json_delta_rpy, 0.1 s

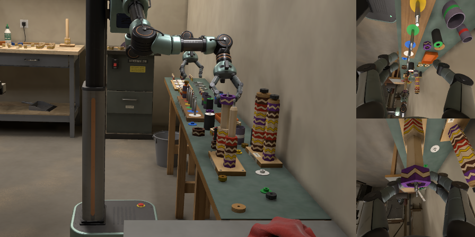R 410 -661 252, -1 -66 -76, 100 -3 1, 49, tips 0 -33 145, 12 33 147, -12 33 146. L 416 202 195, 7 -57 -82, 99 12 0, 72, tips 0 45 145, 12 -44 147, -12 -44 147. Base. Camera -13 -2375 594, 13 96 -24, 99 -13 5

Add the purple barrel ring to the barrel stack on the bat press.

{"right": {"position": {"x": 0.9, "y": 0.0, "z": -21.9}, "grip": 0.27}, "left": {"grip": 0.58}}
